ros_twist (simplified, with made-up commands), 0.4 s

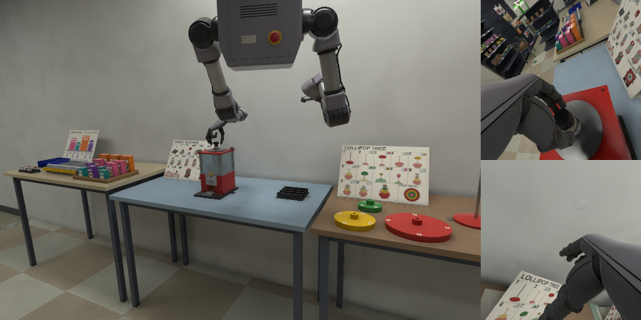R 480 -354 434, 5 -39 -92, 70 -64 31, 96, tips 15 -12 123, 26 105 124, 5 106 125, -16 106 122, -40 102 103. L 524 303 303, 1 -1 -100, 8 -100 1, 41, tips 15 -19 124, 23 -75 125, 5 -75 126, -11 -40 66, -27 -38 59. Base. Camera -1117 -57 524, 97 13 -20, 13 -99 -4

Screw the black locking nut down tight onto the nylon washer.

right_twist: {linear: {x: 0.000, y: 0.000, z: 0.000}, angular: {x: 0.00, y: 0.00, z: 0.00}}
right_gripper: {position: 0.096}
right_thumb: {thumb_x: 0.000, thumb_y: 0.000, thumb_z: 0.000}
right_index: {index_x: 0.000, index_y: 0.000, index_z: 0.000}
right_middle: {middle_x: 0.000, middle_y: 0.000, middle_z: 0.000}
right_ring: {ring_x: 0.000, ring_y: 0.000, ring_z: 0.000}
right_little: {little_x: 0.000, little_y: 0.000, little_z: 0.000}
left_twist: {linear: {x: -0.001, y: 0.001, z: 0.000}, angular: {x: 0.00, y: -0.01, z: 2.07}}
left_gripper: {position: 0.041}
left_thumb: {thumb_x: 0.000, thumb_y: 0.000, thumb_z: 0.000}
left_index: {index_x: 0.000, index_y: 0.000, index_z: 0.000}
left_middle: {middle_x: 0.000, middle_y: 0.000, middle_z: 0.000}
left_ring: {ring_x: 0.000, ring_y: 0.000, ring_z: 0.000}
left_little: {little_x: 0.000, little_y: 0.000, little_z: 0.000}
cmd_vel: {linear: {x: 0.000, y: 0.000}, angular: {z: 0.000}}
